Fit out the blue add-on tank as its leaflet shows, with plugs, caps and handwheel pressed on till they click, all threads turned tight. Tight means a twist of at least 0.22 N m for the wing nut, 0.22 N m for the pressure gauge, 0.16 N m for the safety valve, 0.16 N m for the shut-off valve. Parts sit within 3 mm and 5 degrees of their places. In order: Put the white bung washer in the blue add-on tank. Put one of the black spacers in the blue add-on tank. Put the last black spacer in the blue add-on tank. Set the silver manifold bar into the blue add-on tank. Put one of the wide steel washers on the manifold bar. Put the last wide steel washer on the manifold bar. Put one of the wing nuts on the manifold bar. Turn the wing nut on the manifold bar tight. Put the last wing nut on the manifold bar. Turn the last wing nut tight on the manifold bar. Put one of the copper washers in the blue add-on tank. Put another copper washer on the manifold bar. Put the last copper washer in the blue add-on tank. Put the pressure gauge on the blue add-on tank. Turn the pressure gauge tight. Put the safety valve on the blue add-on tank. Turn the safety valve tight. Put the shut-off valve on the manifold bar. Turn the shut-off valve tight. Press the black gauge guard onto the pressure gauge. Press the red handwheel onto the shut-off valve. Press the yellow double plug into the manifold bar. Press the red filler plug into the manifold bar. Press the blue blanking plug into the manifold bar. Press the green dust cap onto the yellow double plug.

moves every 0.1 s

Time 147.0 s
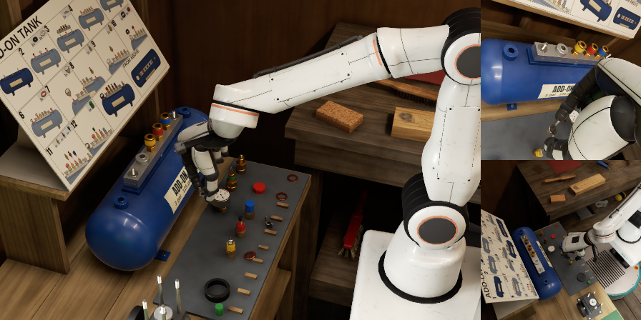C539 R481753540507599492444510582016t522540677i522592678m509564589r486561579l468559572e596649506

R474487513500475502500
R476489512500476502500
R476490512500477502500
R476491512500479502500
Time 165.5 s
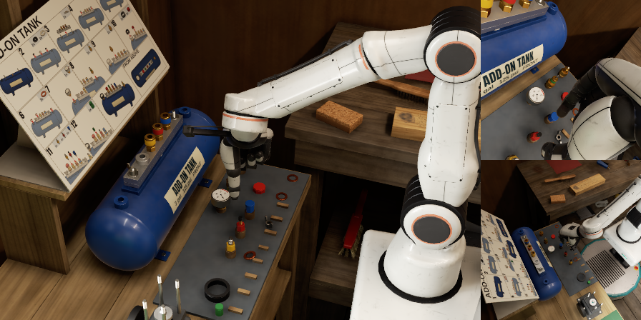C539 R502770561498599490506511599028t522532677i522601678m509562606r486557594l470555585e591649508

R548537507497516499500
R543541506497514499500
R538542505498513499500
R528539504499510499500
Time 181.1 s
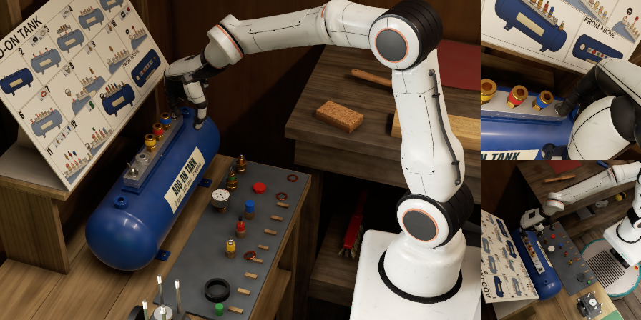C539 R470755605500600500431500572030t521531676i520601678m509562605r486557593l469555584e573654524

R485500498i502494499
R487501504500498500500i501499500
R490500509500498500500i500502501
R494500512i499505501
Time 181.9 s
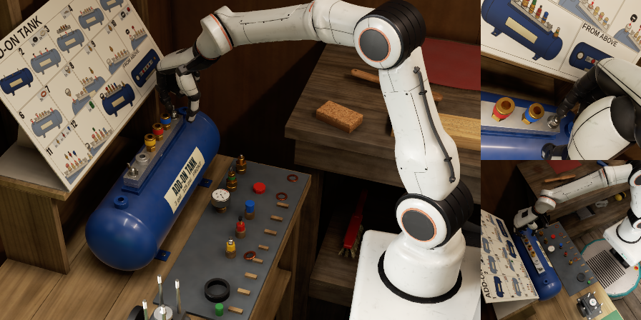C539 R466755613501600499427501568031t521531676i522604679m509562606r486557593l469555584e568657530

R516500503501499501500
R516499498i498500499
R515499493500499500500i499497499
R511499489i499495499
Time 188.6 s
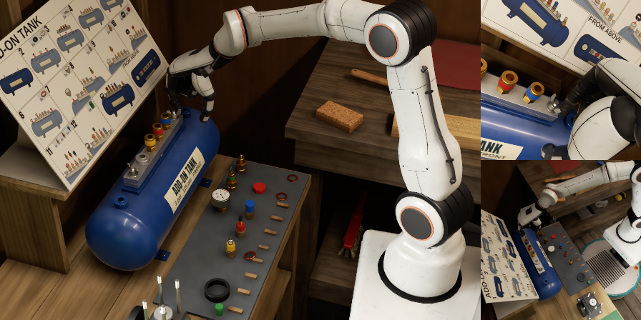C539 R473756613500600500417500555032t521531676i520605678m509562606r486557593l469555584e572655530

R502499495i502486498
R502499492
R503500489i502485497
R502500490
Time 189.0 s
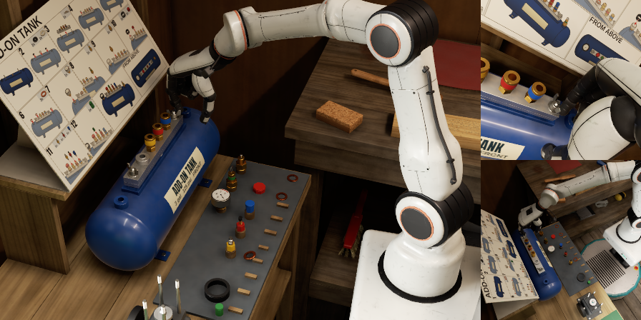C539 R473756612500600501417500556032t521531676i520606678m509562606r486557593l469555584e573655529

Ri503483497
Ri504482497
Ri504481497
R501500494i504480497
R501500500i504479497
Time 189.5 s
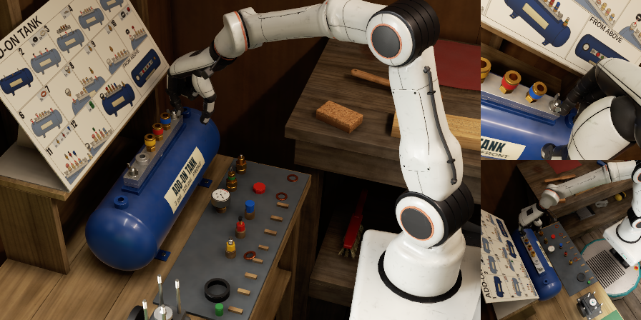C539 R473756612500600501417500556032t521531676i520606678m509562606r486557593l469555584e573655529

R502499505
R502497507i504481496
R502494505i502488497
R502489503i501498499
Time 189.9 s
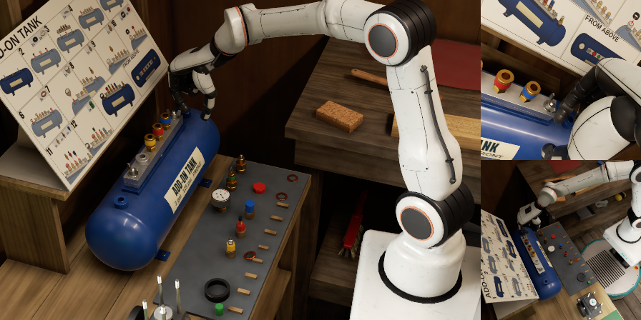C539 R473755615501600500417501555022t521531676i524585675m509562605r486557593l469555584e572655531

R502486502i498512503
R501483501500498500500i497515503
R501483499500496500500i497513502
R503486498500490500500
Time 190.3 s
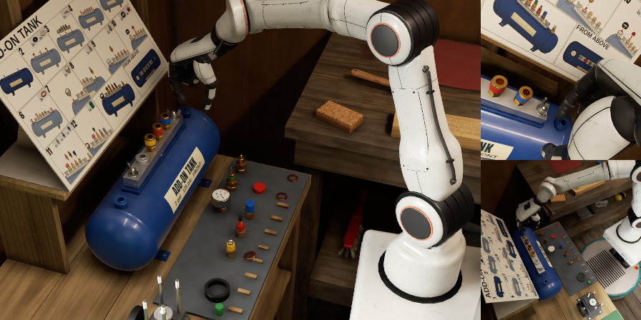C539 R474749616500600500415500553029t521531676i522599678m509562606r486557593l469555584e574655530

R506490498500484500500
R508495498500481500500
R508496497499480501500
R510497496499478500500
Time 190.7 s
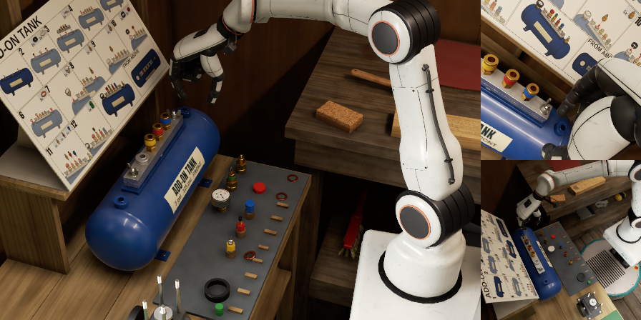C539 R476746615500600501404500528030t521531676i521601678m509562606r486557593l469555584e574656533

R511498496499477500500
R510500497499481500500
R508501497499486500500
R505501497499492500500
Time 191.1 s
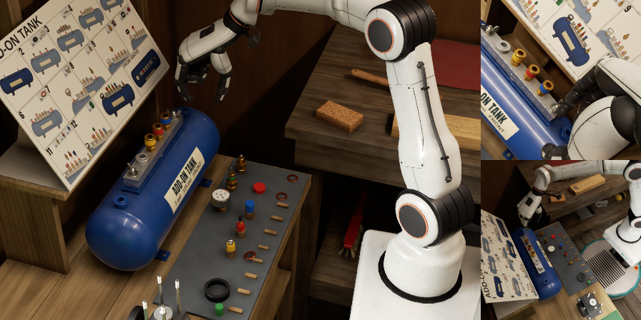C539 R480745614500600501400500499030t521531676i521601678m509562606r486557593l469555584e574657537

hold
hold
Ri500501500
R502499499t500495502i499508502
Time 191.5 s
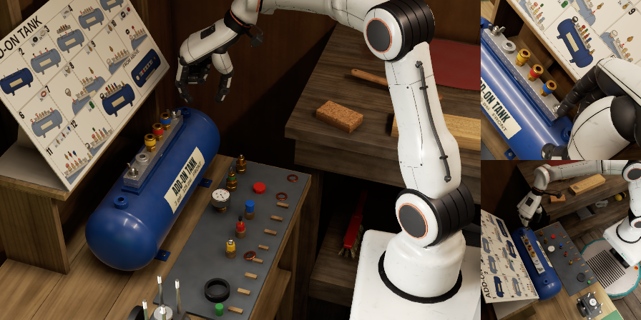C539 R480745614500600500400500497030t521530676i522602678m509562606r486557593l469555584e573658538

Rt500481503i499522503
Rt500471502i499536500
Rt500462497i501535497
Rt500472496i501524496
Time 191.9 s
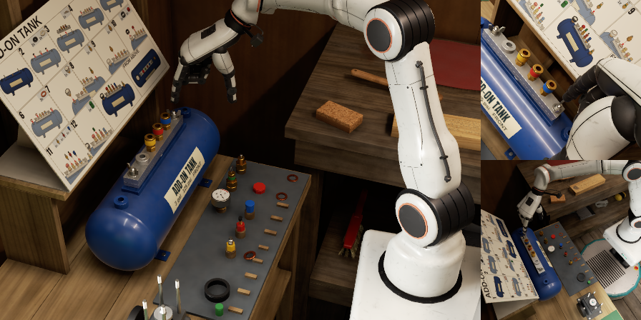C539 R481745614500600500400500497087t521494677i521643678m509562606r486557593l469555584e573658538

hold
hold
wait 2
R504500497
R509501496
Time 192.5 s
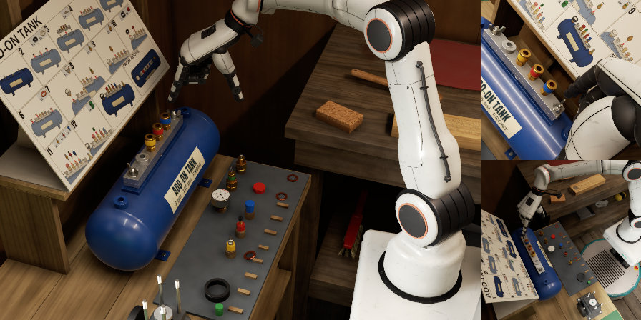C539 R481746614500600500400500497098t521485675i521647677m509562606r486557593l469555584e574657537

R514503495
R518507494
R521512493
R524516492
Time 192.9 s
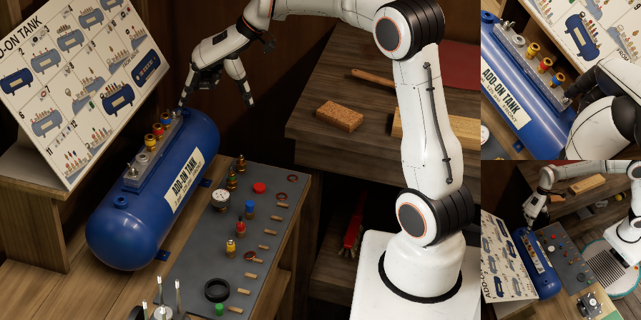C539 R488749612500600500400500497098t521485675i521647677m509562606r486557593l469555584e577655534

R526518492500499499500
R526518492t500507501i500497501
R526520491t500513501i500491501
R525521491499499500500t500515501i500488501
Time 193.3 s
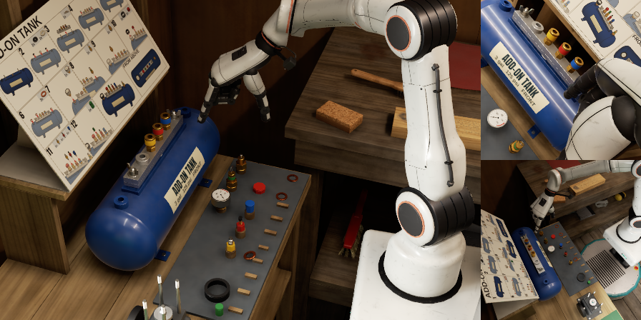C539 R500758608500600500400500496089t521492676i521642678m509562606r486557593l469555584e581654531

R524522492t500513500i500488500
R524522493500499499500t500512500i500489500
R523522492t500513500i500489500
R522523492500499500500t500513500i500489500
